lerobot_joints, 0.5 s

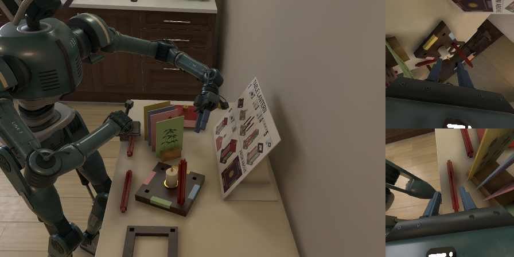R joints 62 15 -90 104 -91 54 -43, 269 132 83, -35 59 -73, 85 53 2, 46. L joints 55 55 -57 83 -58 62 52, 537 207 168, 18 -82 -55, 61 -34 71, 36. Torso joints 414. Base. Camera 981 -742 895, -37 73 -57, 88 48 5
{"right_j1.pos": 62.2, "right_j2.pos": 15.1, "right_j3.pos": -90.1, "right_j4.pos": 103.9, "right_j5.pos": -91.1, "right_j6.pos": 53.7, "right_j7.pos": -42.9, "right_grip.pos": 41, "left_j1.pos": 55.0, "left_j2.pos": 54.7, "left_j3.pos": -57.4, "left_j4.pos": 82.6, "left_j5.pos": -58.0, "left_j6.pos": 61.6, "left_j7.pos": 52.4, "left_grip.pos": 33, "t1.pos": 414.1, "forward.pos": 0.0, "left.pos": 0.0, "turn_left.pos": 0.0}

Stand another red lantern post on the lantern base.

{"right_j1.pos": 59.7, "right_j2.pos": 13.6, "right_j3.pos": -90.4, "right_j4.pos": 100.8, "right_j5.pos": -91.0, "right_j6.pos": 51.7, "right_j7.pos": -43.3, "right_grip.pos": 41, "left_j1.pos": 48.6, "left_j2.pos": 65.1, "left_j3.pos": -51.0, "left_j4.pos": 84.2, "left_j5.pos": -55.8, "left_j6.pos": 65.5, "left_j7.pos": 21.2, "left_grip.pos": 33, "t1.pos": 414.1, "forward.pos": -0.1, "left.pos": 0.0, "turn_left.pos": 0.0}
